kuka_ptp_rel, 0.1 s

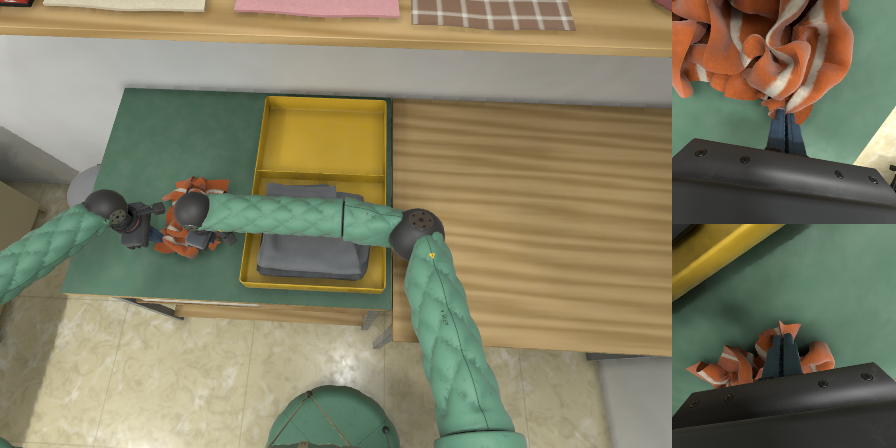R joints 74 -4 -90 85 -108 81 13, 640 368 35, 3 14 -99, -97 23 0, 2. L joints 85 80 -103 112 88 -68 -50, 634 517 33, 2 -14 -99, -99 -15 0, 2. Torso joints 641. Base. Camera 303 -6 1046, 37 3 -93, 6 -100 -1

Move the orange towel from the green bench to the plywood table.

R: PTP_REL {A1 0.27, A2 0.03, A3 0.21, A4 0.17, A5 0.24, A6 0.25, A7 0.07}
R: GRIP(0.8)
L: PTP_REL {A1 0.20, A2 0.16, A3 0.32, A4 0.14, A5 0.21, A6 -0.48, A7 -0.04}
L: GRIP(0.2)
